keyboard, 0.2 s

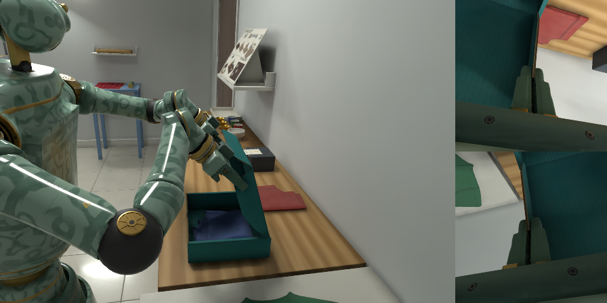R 49 345 653, 70 70 11, -16 0 99, 3. L 10 343 882, 70 70 16, -23 0 97, 3. Base. Camera 572, 2 37 93, 100 -4 0

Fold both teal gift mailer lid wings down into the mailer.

R> a13 f8 s3 i1 l5 L> a13 f9 s3 i1 l5
